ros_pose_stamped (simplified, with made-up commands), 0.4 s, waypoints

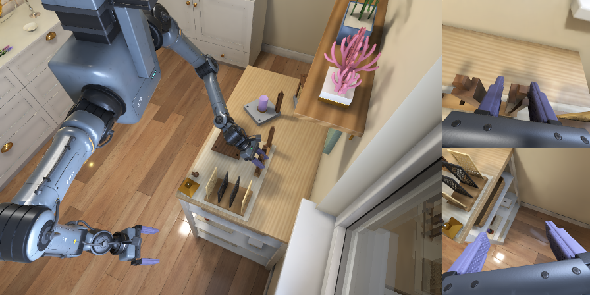R 212 -456 1062, 58 24 -77, 37 -93 -1, 94. L 544 40 941, 75 -14 -64, -18 -98 0, 42. Base. Camera 507 -608 2045, -13 52 -84, 97 23 -2
right_pose: {position: {x: 0.2118, y: -0.4559, z: 1.0623}, orientation: {x: -0.925, y: -0.177, z: -0.329, w: 0.068}}
right_gripper: {position: 0.0940}
left_pose: {position: {x: 0.5443, y: 0.0403, z: 0.9414}, orientation: {x: 0.903, y: -0.083, z: 0.420, w: 0.039}}
left_gripper: {position: 0.0417}
base: {forward: 0.0000, left: 0.0000, turn_left: 0.000}

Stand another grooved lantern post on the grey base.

left_pose: {position: {x: 0.5444, y: 0.0408, z: 0.9416}, orientation: {x: 0.903, y: -0.084, z: 0.420, w: 0.039}}
left_gripper: {position: 0.0001}
base: {forward: 0.0001, left: -0.0003, turn_left: 0.000}
